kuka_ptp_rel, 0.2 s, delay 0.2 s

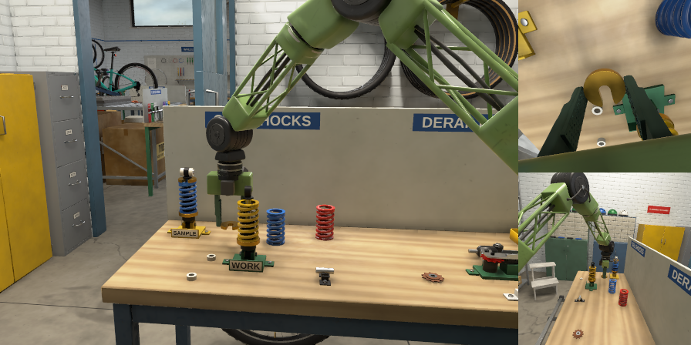R joints -9 42 93 0 45 57, 906 140 64, 0 0 -100, -74 -67 0, 50. Torso joints 559. Base. Camera 86 773 429, 73 -65 -21, -67 -75 0

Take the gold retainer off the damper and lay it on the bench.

PTP_REL {A1 -0.08, A2 0.68, A3 0.14, A4 0.01, A5 -0.82, A6 0.07}
GRIP(40.4)
